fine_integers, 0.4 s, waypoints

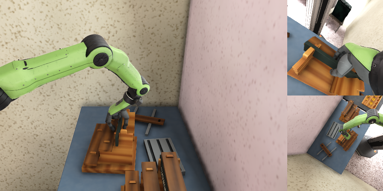R 467 -398 160, 5 -7 -100, -37 93 -9, 33, tips 14 23 124, 24 71 125, 6 71 125, -10 40 65. Base. Camera -413 -843 800, 84 32 -44, 37 -93 4
46746,-39804,15988,-5821,30437,-1268,3327,1440,2258,12367,2367,7081,12496,629,7089,12502,-988,3997,6480,0,0,0

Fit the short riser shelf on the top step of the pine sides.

46755,-39801,16947,-5755,30469,-975,3583,1499,2017,12369,2365,7340,12496,627,7345,12500,-987,4014,6617,-1,0,-3
